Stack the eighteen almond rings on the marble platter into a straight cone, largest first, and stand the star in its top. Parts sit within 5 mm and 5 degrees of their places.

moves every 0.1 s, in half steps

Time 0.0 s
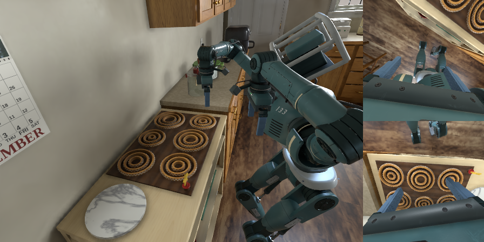C532 R525606466499600500494500400110e566563528 L560599396500600501505499600110e577560325

hold
R500496500 L500496500
R500486500e500486500 L500486500e500486500
R500472500e500472500 L500474500e500472500
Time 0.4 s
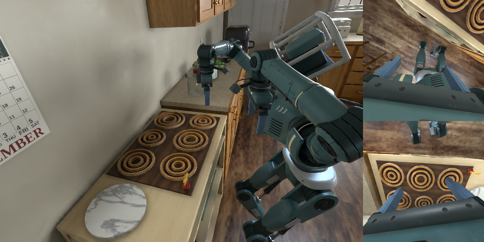C532 R525604466499600500494500400110e566562528 L559597396500600501505499600110e577559325

R500462500e500462500 L500462500e500462500
R500452500e501458498 L500452500e499458502
R500448500e501456498 L500448500e499456502
R500454500e500456500 L500454500e500456500
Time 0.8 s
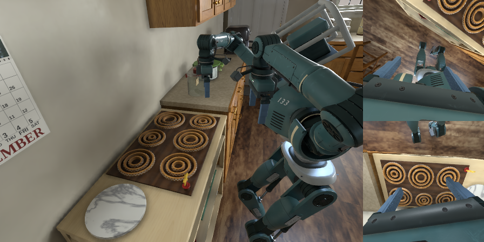C532 R525593466499600500494500400110e566553527 L559587396500600501504499600110e577550325

R500458500e500456500 L500456500e500456500
R500460500e500458500 L500458500e500458500
R500458500e500458500 L500460500e500458500
R500460500e500458500 L500460500e500458500
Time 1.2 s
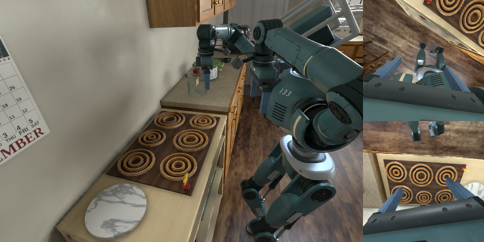C532 R525584466499600500494500400110e566544528 L559578396500600501505499600110e577540325

R500458500e500458500 L500458500e500458500
R500460500e500460500 L500460500e500460500
R500462500e500460500 L500462500e500460500
R500460500e500460500 L500460500e500460500
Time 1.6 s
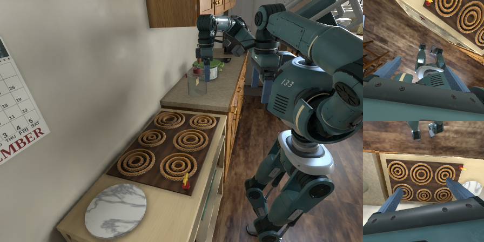C532 R525575466499600500494500400110e566535527 L559569396500600501505499600110e577531325

R500460500e500460500 L500460500e500460500
R500468500e499462502 L500468500e501462498
R500480500e499470504 L500480500e499470498
hold
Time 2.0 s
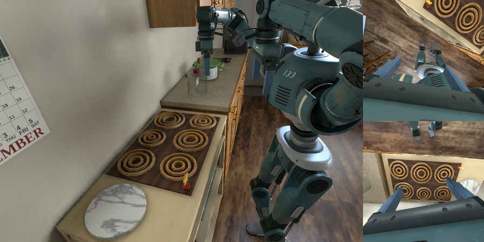C532 R525569466499600500494500400110e566527528 L560563396500600501505499600110e577523325

hold
hold
hold
hold
B501501501
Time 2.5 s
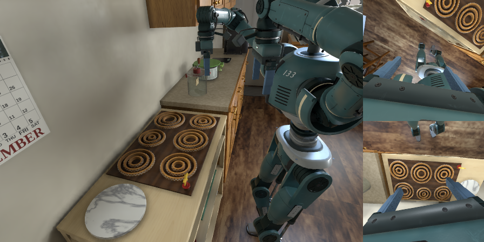C532 R525569466499600500494500400110e566527528 L560563396500600501504499600110e577523325

B503504506
B507509514
B512515523
B517521531
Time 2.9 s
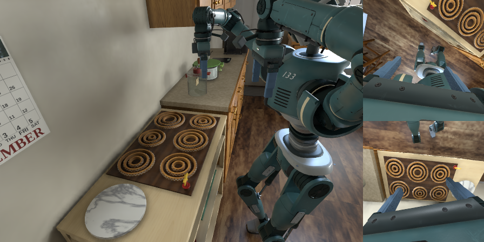C532 R519569457499600500499500400110e559527522 L558563389500600500499500600110e578523320

B521526538
B523530544
B525533549
B527536553
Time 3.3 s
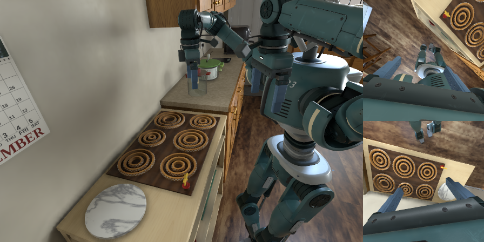C532 R506569429499600500513500401110e538527501 L553563367500600501486499599110e582523302

B528537555
B528537555
B528536554
B526535551
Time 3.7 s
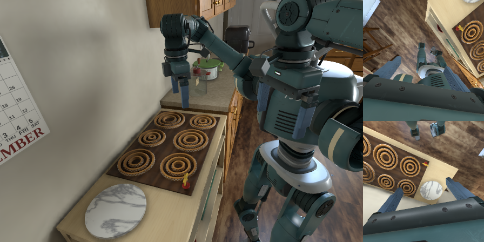C532 R495569394499600500529500404110e515527470 L552563341500600501470499595110e592523282

B524532547
B522528542
B519524535
B514519528
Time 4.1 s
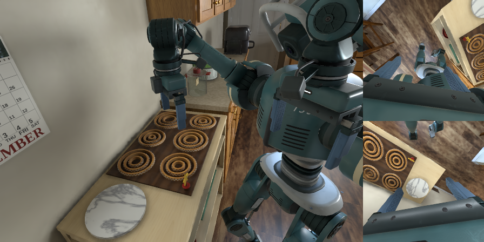C532 R491569367499600500540500408110e500527443 L554563321500600501458499591110e601523266

B510513520
B506507511
hold
hold
